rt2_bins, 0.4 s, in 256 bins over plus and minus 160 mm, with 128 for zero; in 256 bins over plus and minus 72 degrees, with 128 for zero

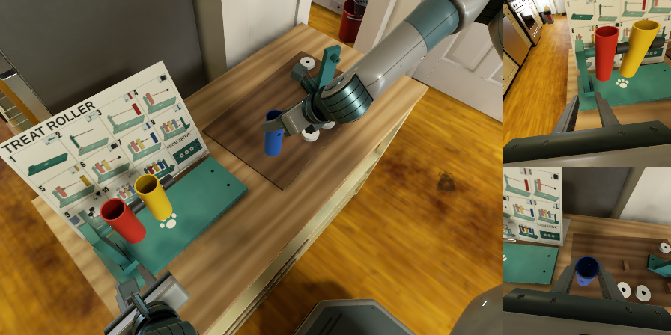R 667 -172 1043, 64 -5 -77, -8 -100 0, 48. L 627 314 988, 74 -1 -67, -1 -100 0, 40. Base. Camera 358 244 1623, 37 -40 -84, -73 -68 0

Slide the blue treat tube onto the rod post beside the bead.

0 137 146 130 128 128 157 179 128 128 128 128 128 128 176 128 128 128
